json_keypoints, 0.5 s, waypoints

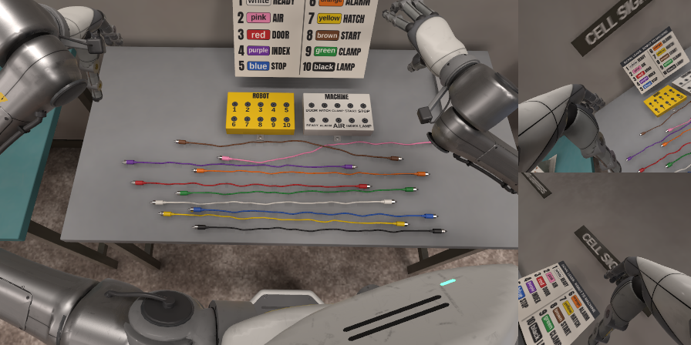R 655 -168 461, 68 11 -73, 62 44 65, 104, tips 9 -10 133, 25 112 135, 6 113 135, -11 113 131. L 532 391 524, 0 0 -100, -100 0 0, 104, tips 9 10 133, 25 -112 135, 6 -113 135, -11 -113 131. Base. Camera 107 113 1040, 40 1 -92, 2 -100 0
{"right": {"points": [573.9, -180.8, 547.8, 616.8, -195.3, 420.6, 693.7, -140.5, 500.5], "thumb": [8.7, -10.1, 133.0], "index": [24.8, 112.4, 134.9], "middle": [6.5, 112.8, 135.3], "ring": [-11.4, 113.2, 131.3]}, "left": {"points": [532.5, 391.4, 644.0, 470.4, 391.2, 524.1, 594.1, 391.1, 523.8], "thumb": [8.8, 9.9, 133.1], "index": [24.9, -112.5, 134.8], "middle": [6.5, -112.6, 135.3], "ring": [-11.4, -113.3, 131.3]}, "base": [0.0, 0.0, 0.000]}

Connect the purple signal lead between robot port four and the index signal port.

{"right": {"points": [565.0, -245.9, 418.4, 519.9, -249.6, 291.2, 641.9, -238.1, 307.8], "thumb": [8.8, -9.9, 133.1], "index": [24.9, 112.2, 134.9], "middle": [6.5, 112.7, 135.4], "ring": [-11.4, 113.0, 131.4]}, "left": {"points": [532.3, 390.8, 644.3, 470.3, 390.6, 524.4, 594.0, 390.6, 524.3]}}
